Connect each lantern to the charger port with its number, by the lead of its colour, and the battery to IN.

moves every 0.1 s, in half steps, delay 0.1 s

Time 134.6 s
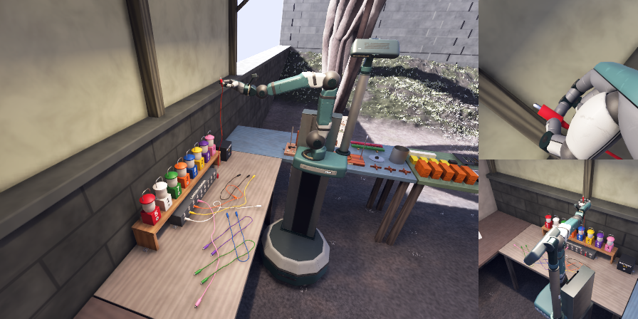C530 R473568569413490451451496587000t520536606i519557608m506546562e618559558

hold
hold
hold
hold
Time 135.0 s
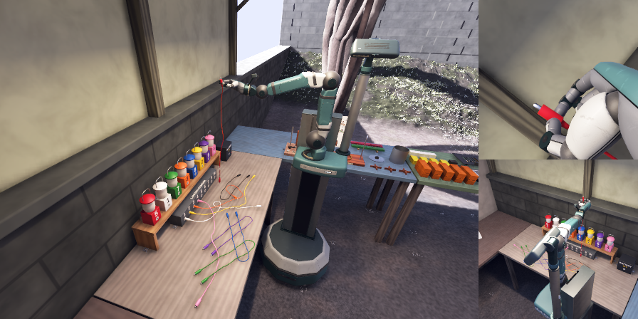C530 R473568569413490451451496587000t520536606i519557608m506546562e618559558

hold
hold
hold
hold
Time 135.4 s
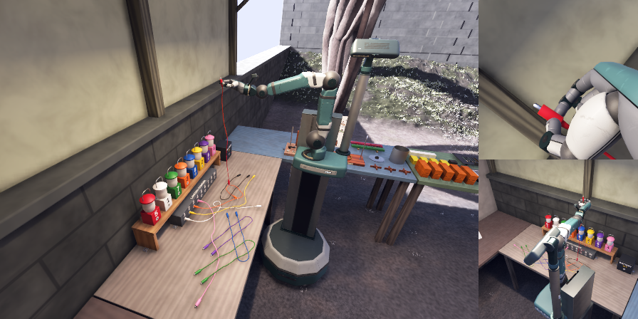C530 R473568569413490451451496587000t520536606i519557608m506546562e618559558

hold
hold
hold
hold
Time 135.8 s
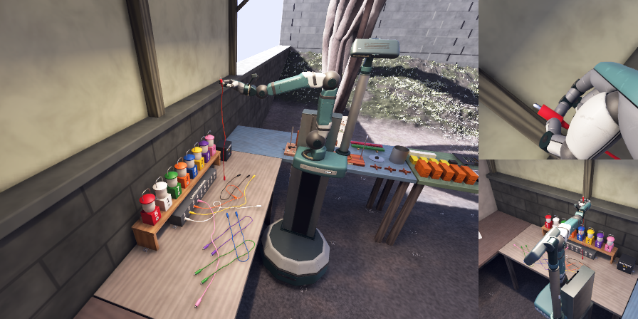C530 R473568569413490451451496587000t520536606i519557608m506546562e618559558

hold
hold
Rt501513493
hold
